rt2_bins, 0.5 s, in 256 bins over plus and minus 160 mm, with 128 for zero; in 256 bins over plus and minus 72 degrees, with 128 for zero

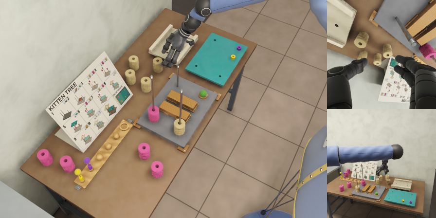R 875 -529 207, 45 23 -87, -42 91 2, 72, tips 0 -48 177, 15 46 178, -15 46 178. Base. Camera 425 588 1501, 22 -52 -83, -93 -37 -1

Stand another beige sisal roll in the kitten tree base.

0 153 66 75 128 128 121 134 128 128 128 128 128 128 128 128 128 128 128 128
